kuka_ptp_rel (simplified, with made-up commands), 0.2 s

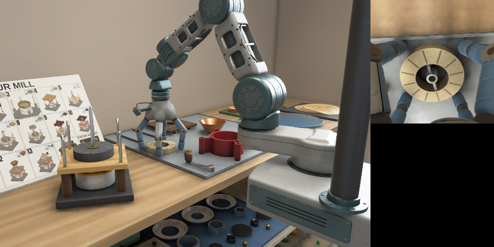R joints -15 7 21 115 0 44 55, 568 92 29, 0 0 -100, 67 -74 0, 113, tips 0 -66 158, 66 0 158, 0 66 158, -66 0 158. Torso joints 586. Base. Camera -265 817 397, 68 -69 -26, -71 -70 0

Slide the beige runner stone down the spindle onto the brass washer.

PTP_REL {A1 0.01, A2 -0.01, A3 0.05, A4 -0.06, A5 0.00, A6 0.02, A7 0.00}
GRIP(108.3)
SET_thumb({thumb_x 0.0, thumb_y 4.2, thumb_z 0.0})
SET_index({index_x -4.4, index_y 0.0, index_z 0.0})
SET_middle({middle_x 0.0, middle_y -5.4, middle_z 0.0})
SET_ring({ring_x 4.3, ring_y 0.0, ring_z 0.0})
